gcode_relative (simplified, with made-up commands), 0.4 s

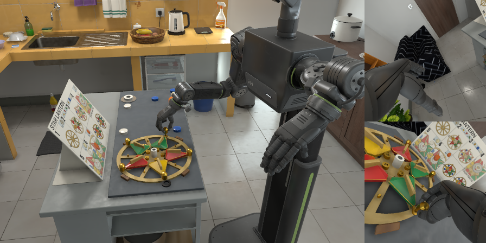R 387 -308 61, 0 -1 -100, 100 -9 0, 14, tips 12 25 104, 21 49 105, 5 53 105, -9 36 47, -18 35 43. L 357 431 426, 0 0 -100, -100 0 0, 81, tips 13 10 103, 18 -89 104, 3 -90 105, -11 -90 102, -24 -88 86. Base. Camera 740 825 830, -31 -80 -52, -93 36 0

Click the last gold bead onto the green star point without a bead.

T1 G91 G1 X-1.0 Y0.3 Z-3.7 A0.0 B0.0 C0.0 S0.0
